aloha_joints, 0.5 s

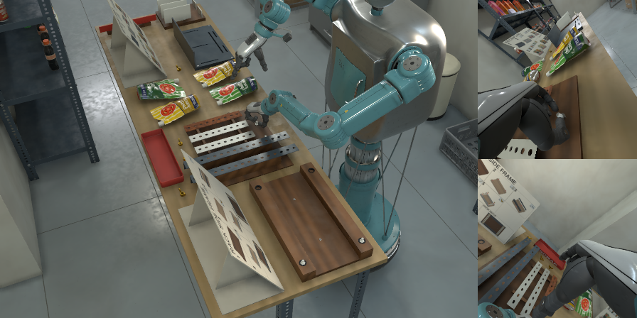R joints 125 31 -101 116 78 -80 87, 465 -85 1169, 0 0 -100, 100 0 0, 72, tips 15 -12 123, 16 105 124, 6 44 74. L joints 66 2 -95 83 36 -45 38, 411 -160 861, 5 -7 -100, -51 85 -8, 7, tips 18 -31 106, 18 -63 108, 6 -44 74. Torso joints 354. Base. Camera 997 1253 2178, -24 -67 -70, -93 37 -3
[1.148, 0.031, -1.665, 1.457, 0.634, -0.791, 0.666, 0.08, 0.018, -0.031, 0.106, 0.018, -0.063, 0.108, 0.006, -0.044, 0.074, 2.178, 0.539, -1.763, 2.028, 1.353, -1.390, 1.520, 0.75, 0.015, -0.012, 0.123, 0.016, 0.105, 0.124, 0.006, 0.044, 0.074, 0.354, 0.000, 0.000, 0.000]

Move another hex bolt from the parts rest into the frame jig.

[1.142, 0.030, -1.667, 1.457, 0.627, -0.789, 0.669, 0.01, 0.018, -0.036, 0.106, 0.018, -0.058, 0.108, 0.006, -0.044, 0.074, 2.178, 0.539, -1.763, 2.028, 1.353, -1.390, 1.520, 0.75, 0.015, -0.012, 0.123, 0.016, 0.106, 0.124, 0.006, 0.044, 0.074, 0.354, 0.000, 0.000, 0.000]
